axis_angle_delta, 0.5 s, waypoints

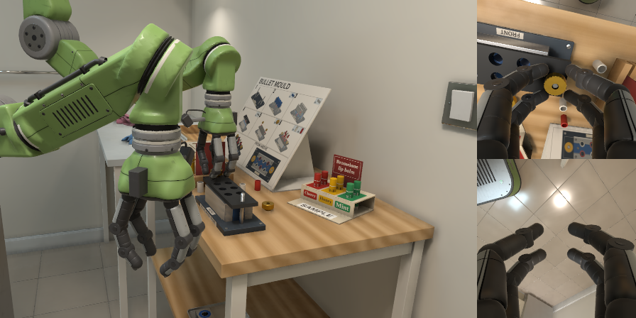R 494 -276 75, 0 0 -100, 98 -21 0, 28, tips 18 -22 147, 18 22 147, -18 22 147, -18 -22 147. L 503 126 78, 0 0 -100, -63 78 0, 19, tips 18 18 147, 18 -17 147, -18 -17 147, -18 18 146. Base. Camera 649 -741 346, -11 96 -26, 99 12 4

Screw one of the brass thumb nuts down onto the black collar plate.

right position: 0.0 0.0 0.0; gripper: 2.8; thumb: 0.0 0.0 0.0; index: 0.0 0.1 0.0; middle: 0.0 0.0 0.0; ring: 0.0 0.0 0.0
left position: 0.0 -0.1 0.0; rotation: 0.00 0.00 1.00 64.1; gripper: 0.7; thumb: 0.0 -0.7 0.0; index: 0.0 0.6 0.0; middle: 0.0 0.6 0.0; ring: 0.0 -0.6 0.0
base: 0.0 0.0 0.0
